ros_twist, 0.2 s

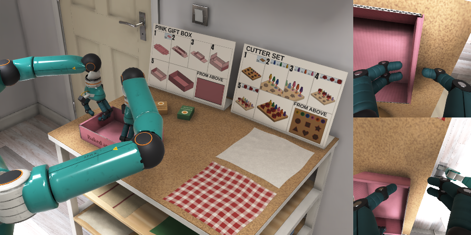R 558 -162 118, 1 1 -100, -96 -26 -1, 60, tips 0 -39 138, 12 38 139, -12 38 138. L 634 137 56, -1 0 -100, -12 99 1, 36, tips 0 27 129, 12 -26 131, -12 -26 130. Base. Camera -197 -973 897, 65 55 -53, 64 -76 0

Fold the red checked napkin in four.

right_twist: {linear: {x: 0.000, y: 0.000, z: 0.000}, angular: {x: 0.00, y: 0.00, z: 0.00}}
right_gripper: {position: 0.060}
right_thumb: {thumb_x: 0.000, thumb_y: 0.000, thumb_z: 0.000}
right_index: {index_x: 0.000, index_y: 0.000, index_z: 0.000}
right_middle: {middle_x: 0.000, middle_y: 0.000, middle_z: 0.000}
left_twist: {linear: {x: -0.005, y: -0.001, z: 0.118}, angular: {x: 0.00, y: 0.00, z: 0.00}}
left_gripper: {position: 0.041}
left_thumb: {thumb_x: 0.000, thumb_y: 0.009, thumb_z: 0.001}
left_index: {index_x: 0.000, index_y: -0.010, index_z: 0.000}
left_middle: {middle_x: 0.000, middle_y: -0.009, middle_z: 0.004}
cmd_vel: {linear: {x: 0.000, y: 0.000}, angular: {z: 0.00}}
